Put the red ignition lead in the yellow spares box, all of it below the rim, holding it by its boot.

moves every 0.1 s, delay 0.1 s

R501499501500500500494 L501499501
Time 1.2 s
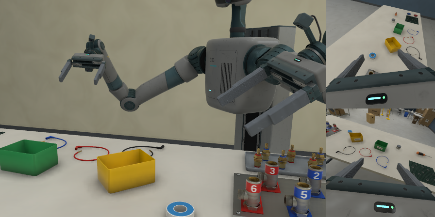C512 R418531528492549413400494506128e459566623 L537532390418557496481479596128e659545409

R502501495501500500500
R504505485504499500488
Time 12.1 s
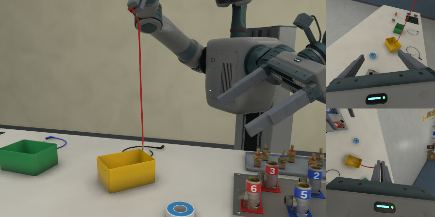C512 R487479406477575438443438446004e489470522 L537532390418557496481479596128e658544409

R498532494501499501500
R495535490501498501500
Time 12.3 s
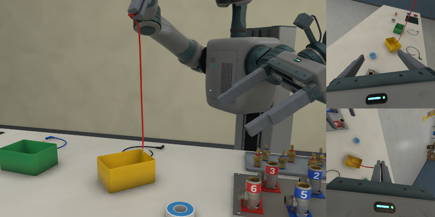C512 R487483406477575438443438446004e487471522 L537532390418557496481479596128e658544409

R493535486502497502500
R490534484501497503500
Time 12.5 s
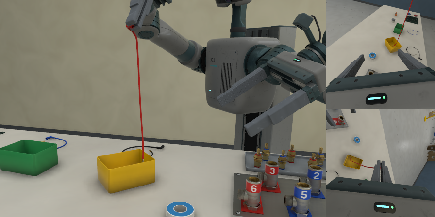C512 R485491403477575438445438444004e486477520 L537532390418557496481479596128e658544409

R486532485500499501500
R481531488499502499500
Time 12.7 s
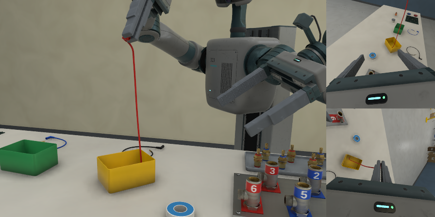C512 R484496400477576439446438443004e487478520 L537532390418557496481479596128e658544409

R476530492498505497500
R474529496498506495500
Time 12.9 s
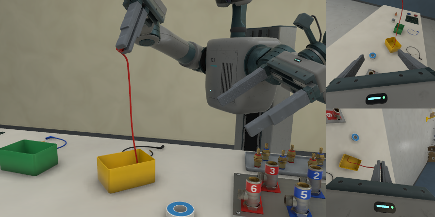C512 R479503397477575438444438445004e486484518 L537532390418557496481479596128e658544409

R476527499498509493500
R479525502498512490500
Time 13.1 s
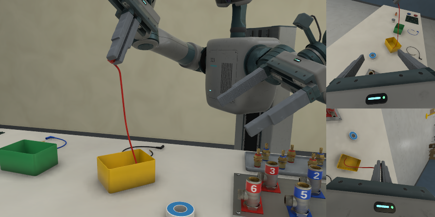C512 R474508397477576439439440448004e485487518 L537532390418557496481479596128e658544409

R483524504498515488500
R486523506497516487500
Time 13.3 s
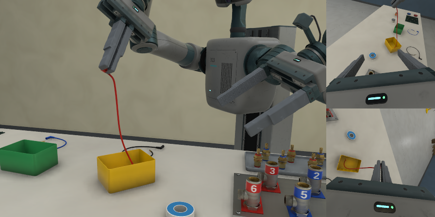C512 R472512397477576439433443453004e484488518 L537532390418557496481479596128e658544409

R488523508497517486500
R490524509497517486500
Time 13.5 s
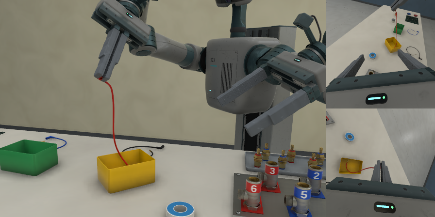C512 R469517398478577441422449463004e482492519 L537532390418557496481479596128e658545409

R492525510497518486500
R493525511498518486500e494522502
